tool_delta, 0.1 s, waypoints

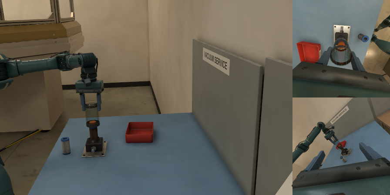R -556 312 988, 91 8 40, 34 40 -85, 110. L -251 396 1249, 0 100 0, -99 0 11, 57. Base. Camera 596, -1 27 96, 100 3 0

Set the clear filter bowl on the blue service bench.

R500500500 L510499450500500553491 B500500500
